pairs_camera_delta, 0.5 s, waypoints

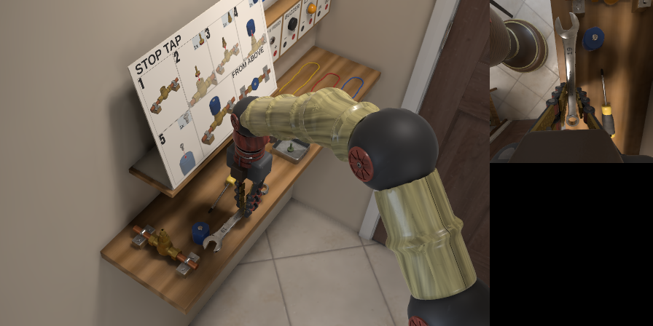R 3 96 1235, -4 68 73, -80 -46 38, 18. Camera 1040, 3 -67 -74

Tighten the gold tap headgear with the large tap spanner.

position x=+3 y=+14 z=+34 rotation rx=+0.6 ry=-2.9 rz=-3.1 grip=-10
